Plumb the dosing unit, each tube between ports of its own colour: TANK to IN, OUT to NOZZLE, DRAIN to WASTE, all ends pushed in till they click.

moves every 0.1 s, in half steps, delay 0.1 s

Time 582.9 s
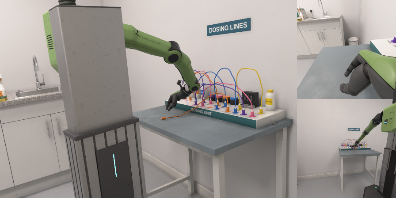C512 R523592620442578479468501595011t515528624i515565625m507543574r490541566e529507566

R489532466504498498500
R484528490
hold
hold
hold
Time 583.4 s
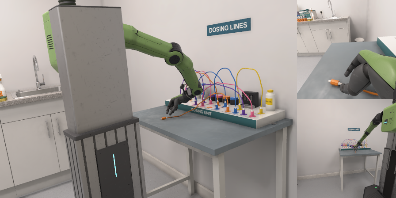C512 R521597613442579479465499594011t515528624i515565625m507543574r490541566e529509563

R478516493
R458532483
R460532483502500500500
R480520492502500498500
R494510498
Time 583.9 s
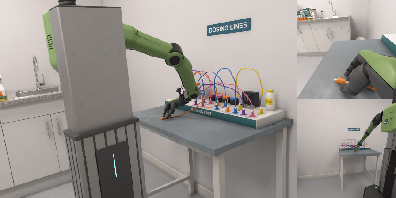C512 R515602611442579480465498594011t515528624i515565625m507543574r490541566e529511560

hold
R500502500
hold
Rt498503500i500497500
Ri500496500
Rt498504500i500496500
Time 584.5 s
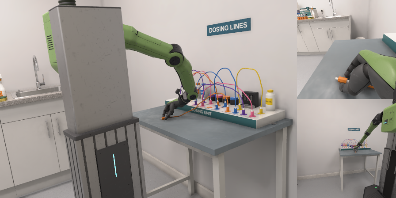C512 R515602611443579480465499594009t516529624i515564625m507543574r490541566e529511560

Rt498504500i500496500
Rt499504500i501496500
Rt498505500i500496500
Rt498505500i500496500
Rt498504499i500497499
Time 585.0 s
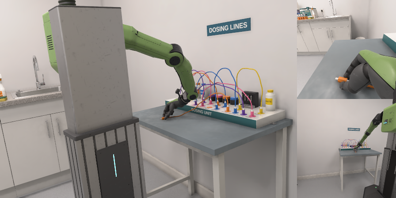C512 R515602611443579480465499594003t517533625i516559626m507543574r490541566e529511560

Rt499510496i502491496m500500498r500500498
Rt500516494i503485494m500500497r500500497
Rt500517494i503484494
Rm500500497r500500497
Rm500500497r500500497
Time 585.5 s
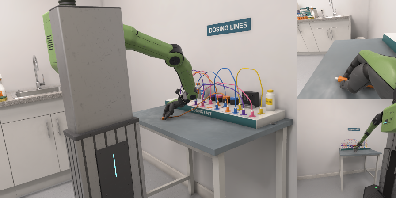C512 R515602611443579480465499594001t517534624i517558625m507543571r490541563e529511560

Rt499514495i501487495m500500497
Rt499509497i501492497m500500497r500501497
R500496500t499511496i501490496m500500497
R500474502496494504500t499509497i501491497m500500497r500501497
R500448504494486512500t499507498i501494498m500500497
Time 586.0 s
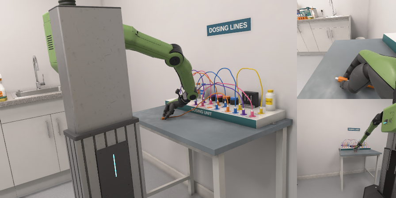C512 R515602611443579480465499594002t516534624i516558625m507543567r490542559e529510561

R496422510498472516500t500507498r500501498
R488414510506460518500m500501498
R474436495518456518500t501509498i501492498r500501499
R463470473526460517500t501511497i502490497
R465490465524470513500t501512496i502488496
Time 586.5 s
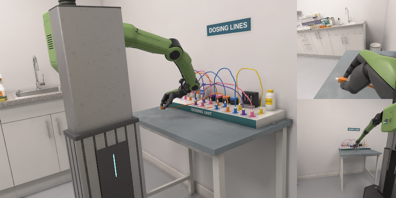C512 R511585611441573467440487579002t516534624i516559625m507544564r490543556e529504568

R473496473518478510500t501506498i501493498m500501499
R484498486510488506500
hold
Rm500500501
hold
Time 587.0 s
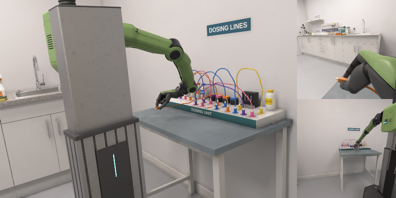C512 R507585606441574468432475568003t516534624i516559625m507545563r490543556e529504567

R500498498
B496500493
R500500500 B487500479
R502500498 B477501460
B468502445
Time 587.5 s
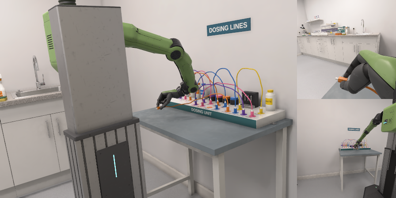C512 R512585602440574469434475571003t517534624i516559625m507545564r490543556e536504558

R507500491 B462502434
B457503429
R500498498 B456503425
B457503427
B461502436
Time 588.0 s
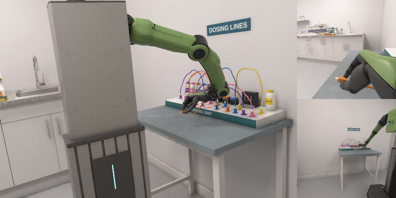C512 R547584561434574485453475585003t516534624i516559625m507545564r490543556e559504512

R499500503 B467502445
B476501459
R496500506 B485501475
hold
R495500509
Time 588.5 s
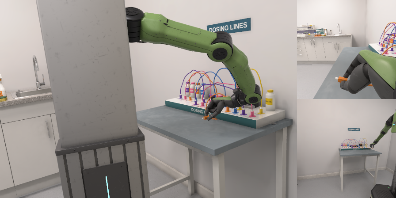C512 R563584531432574496467474591003t517534624i516559625m507545564r490543556e566504486

hold
hold
R500500496
hold
hold
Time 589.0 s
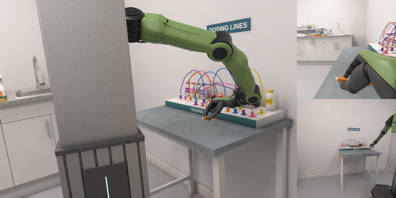C512 R562584533432574495466475591003t516534624i516559625m507545564r490543556e566504487

hold
R500502527505498491500
R503504556508496480500
R505504593515492466500
R510502615519490457500t501507498i501492497
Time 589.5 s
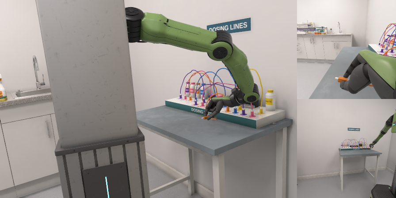C512 R563585540439579497462474589003t517534624i516559625m507545564r490543556e567502492

R513500627523492451500t501509498i502490497
R517498625524494448500t501511497i502489496m500500499
R516496619525494446500t501513496i502487495
R512494612527496447500t501515495i502486494
R505492606528498448500t502516494i503484494
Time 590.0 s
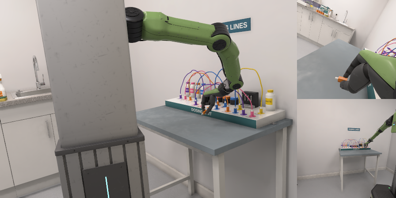C512 R568585572479597512445478581002t517534624i516558625m507545563r490543556e568494505

R496488602531498449500
R489482596533498448500
R489478588534498450500t501515495
R496474578532500451500
R506476568532502451500
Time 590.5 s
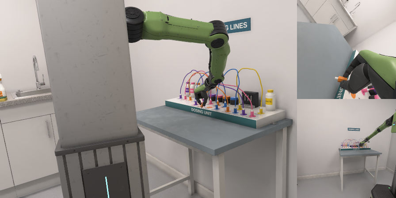C512 R568581597521590538435484574002t517535624i517558625m507545563r490543556e567494507

R521482557531502449500
R534492548528504448500
R545508538522506449500
R546526531516506455500
R536544523513504472500
